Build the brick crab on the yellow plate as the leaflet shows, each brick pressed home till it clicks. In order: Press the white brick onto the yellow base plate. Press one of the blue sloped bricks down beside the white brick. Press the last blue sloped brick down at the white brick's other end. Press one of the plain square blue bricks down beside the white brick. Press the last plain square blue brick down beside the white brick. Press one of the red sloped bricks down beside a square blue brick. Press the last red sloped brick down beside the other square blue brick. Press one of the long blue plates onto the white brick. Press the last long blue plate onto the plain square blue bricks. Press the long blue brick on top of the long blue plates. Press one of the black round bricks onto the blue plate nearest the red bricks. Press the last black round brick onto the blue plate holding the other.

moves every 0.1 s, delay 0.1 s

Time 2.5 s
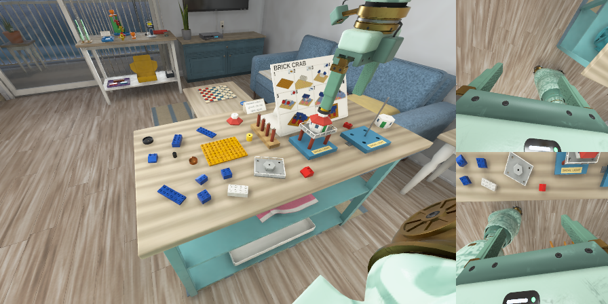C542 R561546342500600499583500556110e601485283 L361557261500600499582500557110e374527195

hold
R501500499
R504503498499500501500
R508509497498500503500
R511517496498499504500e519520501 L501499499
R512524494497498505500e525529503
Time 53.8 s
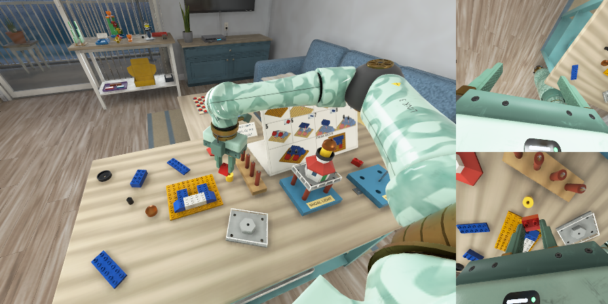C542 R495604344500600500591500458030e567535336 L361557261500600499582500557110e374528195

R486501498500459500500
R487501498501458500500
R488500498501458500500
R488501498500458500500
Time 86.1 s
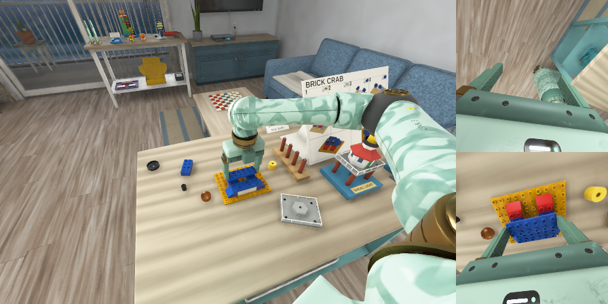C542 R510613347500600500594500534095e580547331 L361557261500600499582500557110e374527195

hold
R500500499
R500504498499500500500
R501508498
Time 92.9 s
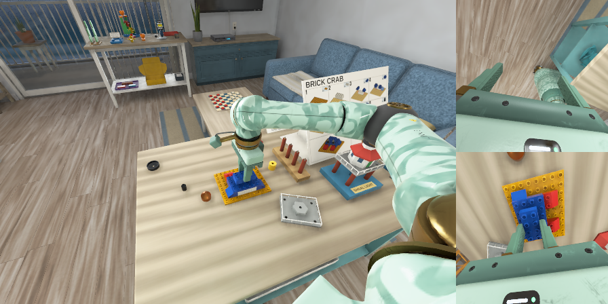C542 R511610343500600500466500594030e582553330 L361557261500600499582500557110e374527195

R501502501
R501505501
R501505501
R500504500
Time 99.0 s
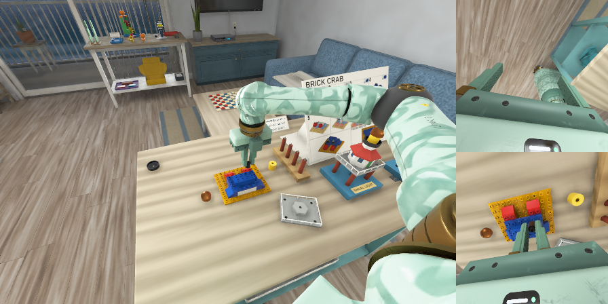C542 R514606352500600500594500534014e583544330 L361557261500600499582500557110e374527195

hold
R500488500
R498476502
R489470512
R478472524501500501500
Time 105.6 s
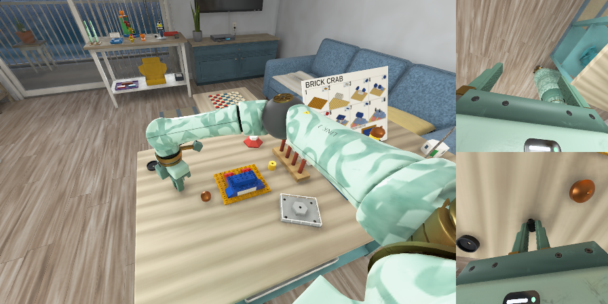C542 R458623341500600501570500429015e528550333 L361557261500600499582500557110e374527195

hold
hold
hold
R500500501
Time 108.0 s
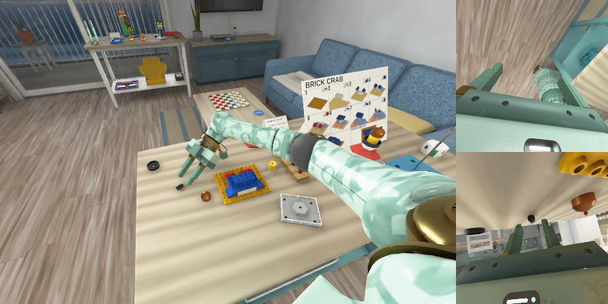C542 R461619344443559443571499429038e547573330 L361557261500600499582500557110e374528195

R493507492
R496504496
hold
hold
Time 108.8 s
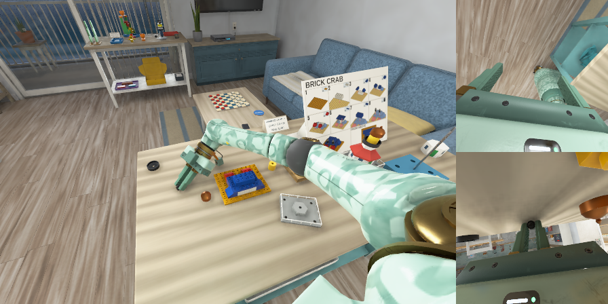C542 R458623340443559443571499429014e545575329 L361557261500600499582500557110e374528195

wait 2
R500492500501500501500
R500485500502500500500
R501484500505500495500
R500487500510500490500
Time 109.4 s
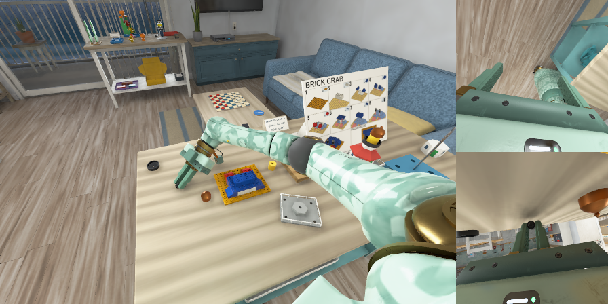C542 R458619340443560444571501429014e547574329 L361557261500600499582500557110e374528195

R499492499519500481500
R499497498527500472500
R499499499529500470500
R500500500529500471500
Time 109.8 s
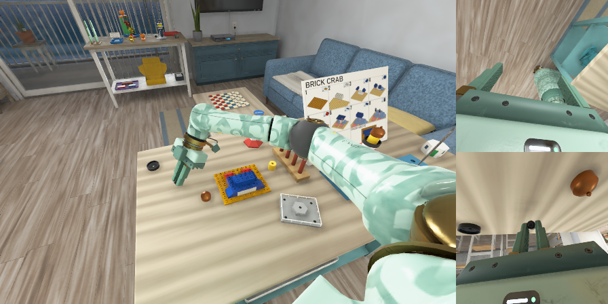C542 R457616340464586464571500430014e545563333 L361557261500600499582500557110e374528195

R500500500528500471500
R500500499527501472500
R499500498523500477500e449461486
R499500498518500482500e446445479
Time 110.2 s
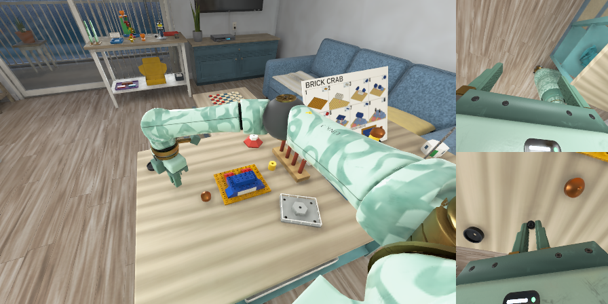C542 R457617340505600505571500430014e526550332 L361557261500600499582500557110e374528195

R501499500516501483500e445451469
R502500501516501484500e448469463
R501505501514500486500e455488463
R501510501511500489500e467503470
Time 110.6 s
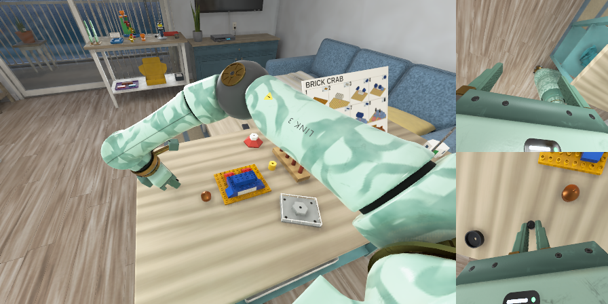C542 R457617340531590531571500429014e503530320 L361557261500600499582500557110e374527195

R501511500e482508484
R501510499
R501507499
R500503500500500500524
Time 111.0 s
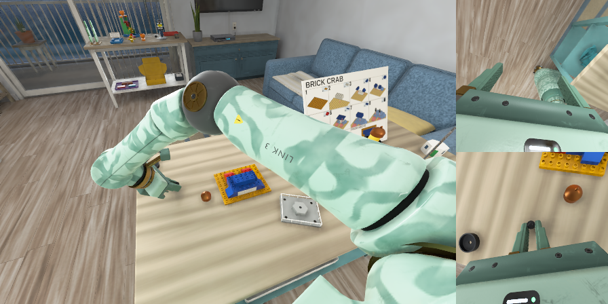C542 R458622340540583540571500429014e494532311 L361557261500600499582500557110e374527195

R500501500
hold
hold
R499494497
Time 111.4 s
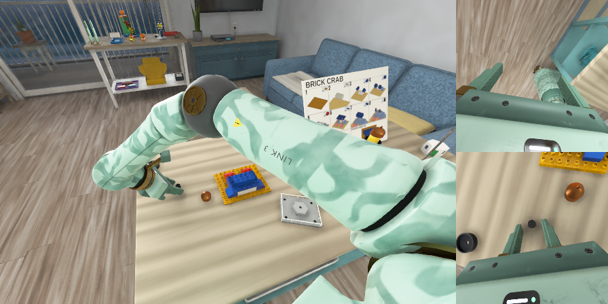C542 R457623340540583540571500429038e493533311 L361557261500600499582500557110e374528195

R494477492
R491466490498498502500
R496472496490491506500
R503484503482485511500e542483534
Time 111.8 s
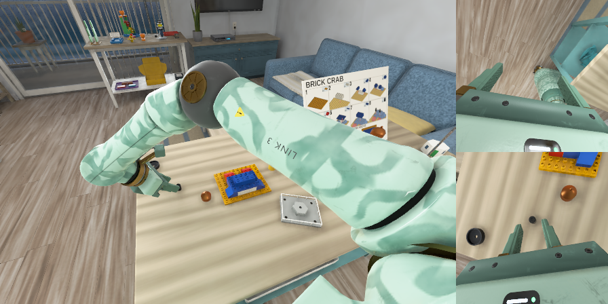C542 R455614338538584539572500430038e494527311 L361557261500600499582500557110e374527195

R507492507477481515500
R507498507475480516500
R506505505477481514500
R506508504482485512500
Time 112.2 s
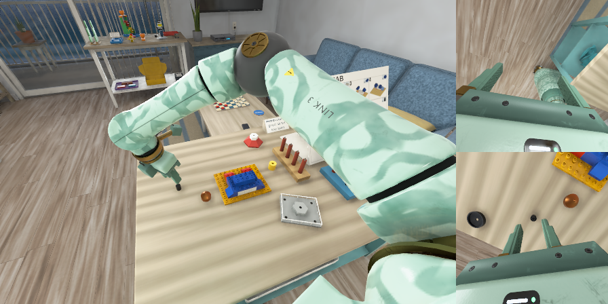C542 R457610339512598516588497453038e515523326 L361557261500600499582500557110e374527195

R504506503491492507500
hold
hold
R500499499
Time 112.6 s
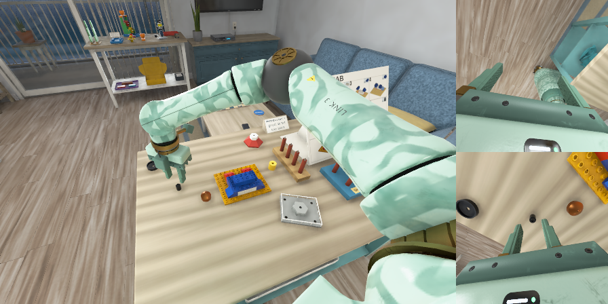C542 R458612341499600501594501466038e525529332 L361557261500600499582500557110e374527195

hold
hold
R501507500
R501518501499500499500
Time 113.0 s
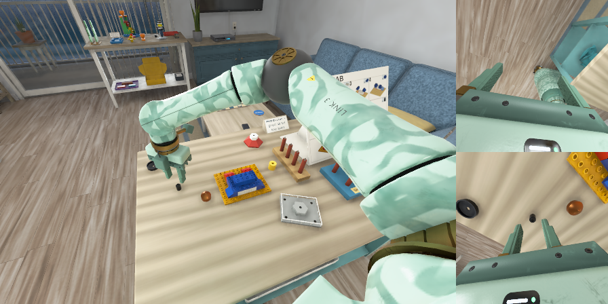C542 R458612341500600501594501466038e525529332 L361557261500600499582500557110e374527195

R501522501
R501520500500500500462
R501513500
R500506500
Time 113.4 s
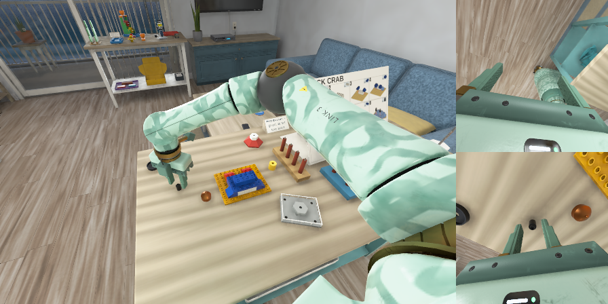C542 R459621341501600500594499466024e524535332 L361557261500600499582500557110e374527195

hold
hold
R501492500500499500500
R503479500500498500500
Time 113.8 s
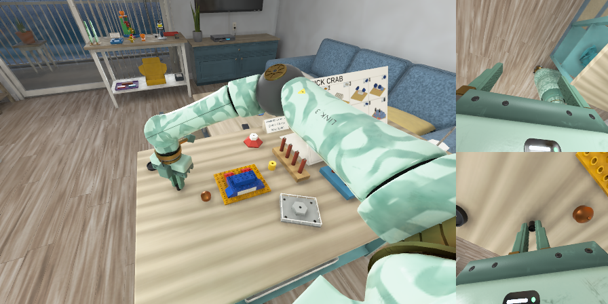C542 R458621341501600500594499466014e523536332 L361557261500600499582500557110e374528195

R512464502500493500500
R524458503500488500500
R537465506500485500500
R547476508500483500500
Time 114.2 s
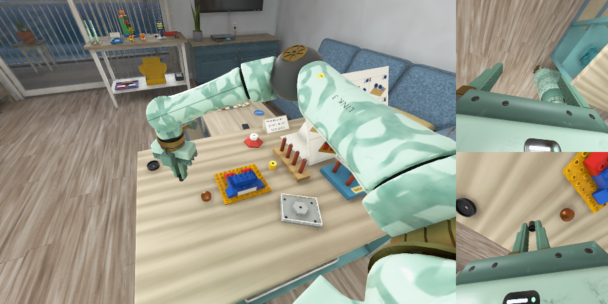C542 R464608342500600500597500476014e532527334 L361557261500600499582500557110e374527195

R552487509499482499500
R554494510499481499500
R555498510500481499500
R555500509500481499500e550504494
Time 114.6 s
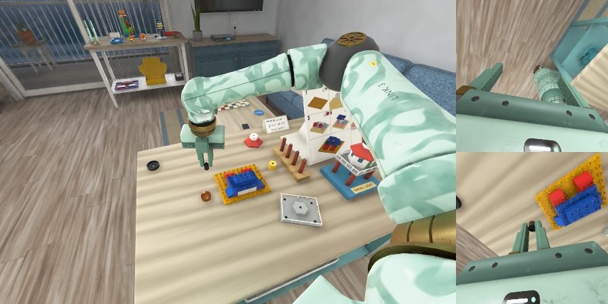C542 R485601346499600500600501503014e554525336 L361557261500600499582500557110e374527195

R555503509500483499500
R552506509500485499500
R538511507500489499500
R523515504500494499500
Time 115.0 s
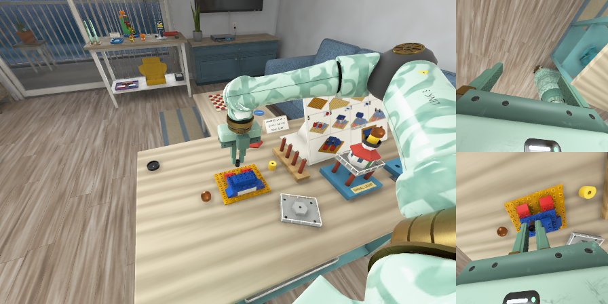C542 R508603351499600500596501529014e576529332 L361557261500600499582500557110e374528195

R510510501
R503503500
R501500500500500500500
hold
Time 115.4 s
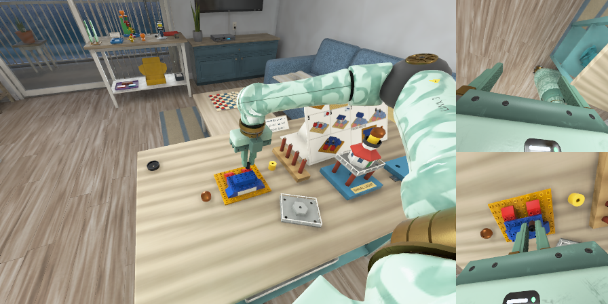C542 R514607352500600500594500534014e581532331 L361557261500600499582500557110e374527195

R500500500
R500504500499500500500
R500509499
R500510498
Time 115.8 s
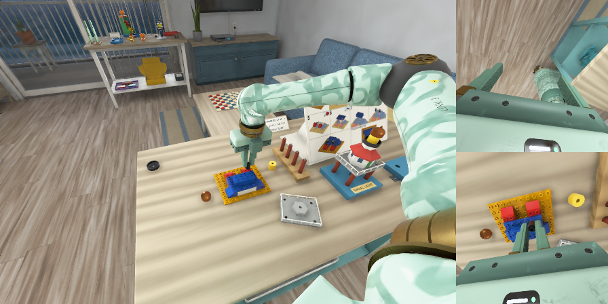C542 R514608352500600499594500534014e581532331 L361557261500600499582500557110e374528195

R501509497
R501506498
R501504499
R500502500
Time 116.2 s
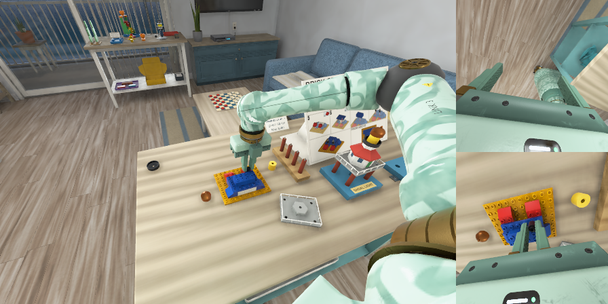C542 R515612351500600499594500534014e580534331 L361557261500600499582500557110e374528195

R500502499
R500506499
R500509499
R500507499
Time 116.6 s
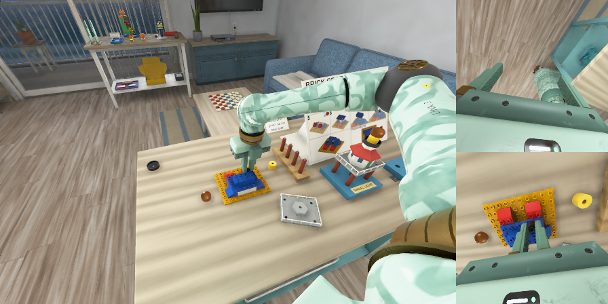C542 R515613351500600499594500534014e580534331 L361557261500600499582500557110e374528195

hold
R501507499499500499500
hold
hold
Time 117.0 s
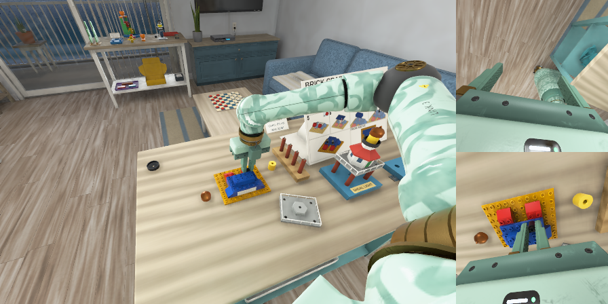C542 R514613352500600499594500534014e580535332 L361557261500600499582500557110e374528196

R500503500
R500499500499500500514
R500498500
hold
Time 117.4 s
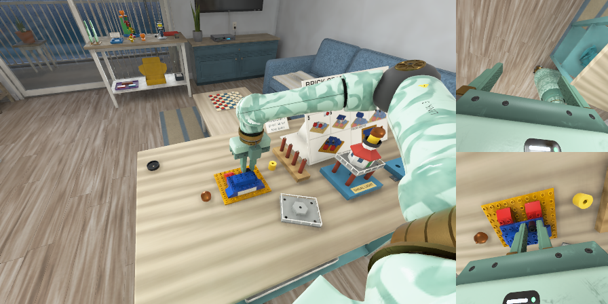C542 R514613351501600498594500534029e580534331 L361557261500600499582500557110e374527195

R501497499
R501495499
R500487500
R503479501500500500510
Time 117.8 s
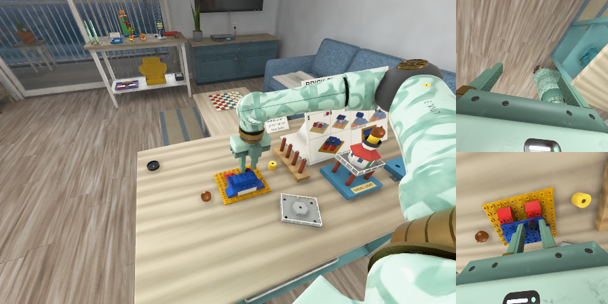C542 R515611351500600498594500534028e580534331 L361557261500600499582500557110e374527195

R515475505
R530474510
R541481514
R548491517
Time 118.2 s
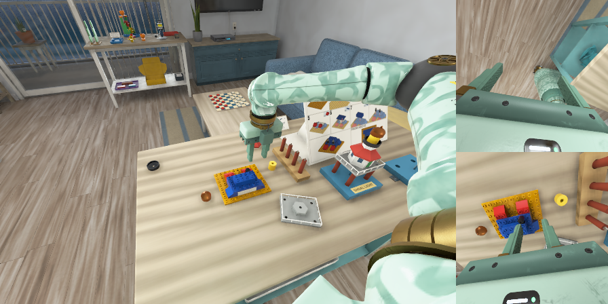C542 R523601355500600498594500534038e587531328 L361557261500600499582500557110e374528195

R550496519
R550497519
R550499518
R550500518
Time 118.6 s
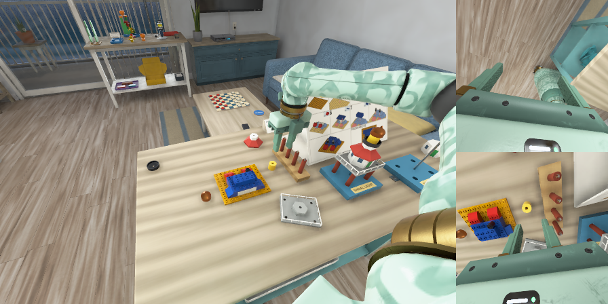C542 R545599363500600498594501534038e600535320 L361557261500600499582500557110e374528195

R551500518
R551500518500502499500
R550500516501510499500
R548500514501520499500
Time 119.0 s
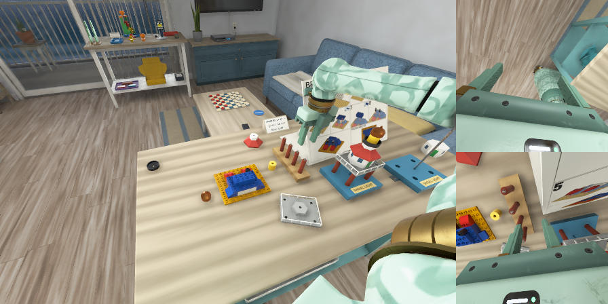C542 R567599372500600498595501531038e607538313 L361557261500600499582500557110e374528195

R547500512500528499500
R545500509500533500500
R544500507501536500500
R543500504501537499500
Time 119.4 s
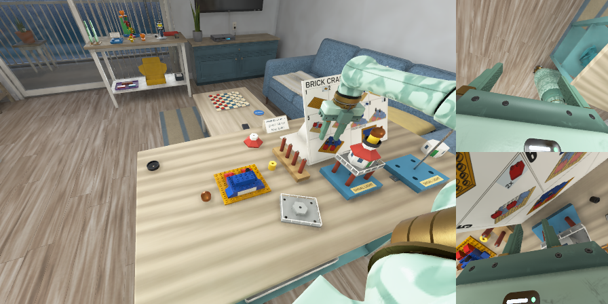C542 R588599377499600498599501487038e611540309 L361557261500600499582500557110e374527195

R541500501500537499500
R540500497500537499500
R540500494501537499500e507506489
R540501490501537499500e508508487
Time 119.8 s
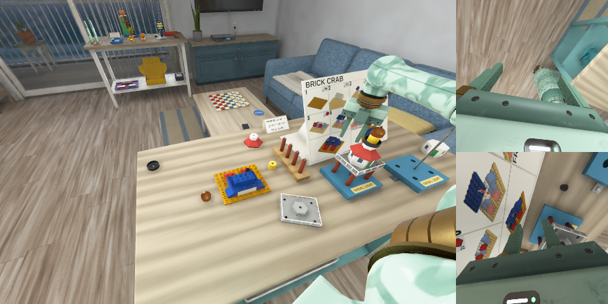C542 R606599377500600499576500435038e614541306 L361557261500600499582500557110e374527195

R539505488500536500500e507507487
R539510487500535500500e506507489
R534521489500533500500
R527530491500530500500
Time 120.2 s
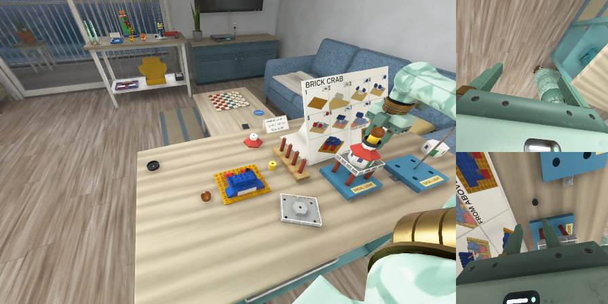C542 R624603372499600500530500405038e617544301 L361557261500600499582500557110e374528195

R516529495500521499500
R505523498501511499500
R501512499501504500500
R500503500500501500500
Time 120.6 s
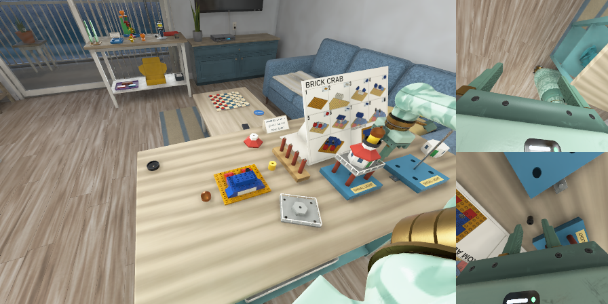C542 R629614370500600500503500400038e617545300 L361557261500600499582500557110e374528195

hold
hold
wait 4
R499499500
hold
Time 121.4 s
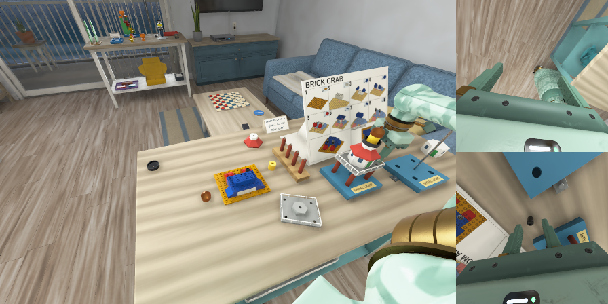C542 R629615370500600500503500400038e617545301 L361557261500600499582500557110e374528195

hold
hold
R502506501
R502513503
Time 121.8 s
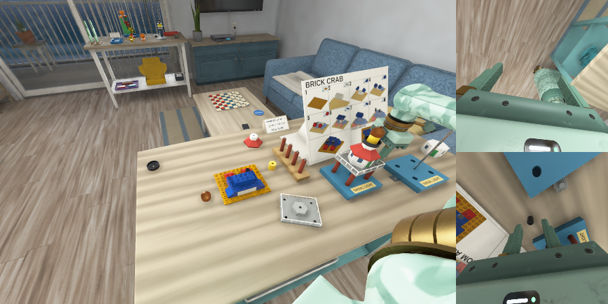C542 R629615371500600500503500400038e617545301 L361557261500600499582500557110e374528195

R502516502
R501516501501500500462
R500511500
R500505499
